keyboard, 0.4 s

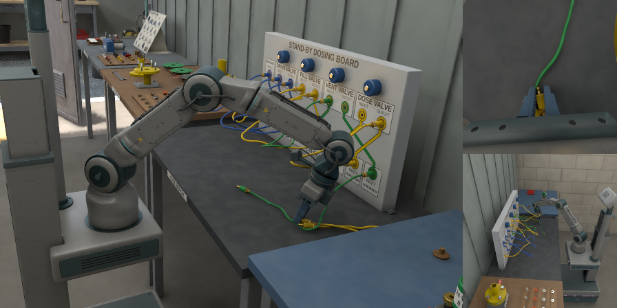R 206 586 1032, -32 94 12, 48 5 87, 13. Base. Camera 604, 2 37 93, 100 -4 0

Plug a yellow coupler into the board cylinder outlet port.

> a15 r65 w8 e6 x13 B 0 0 0.1
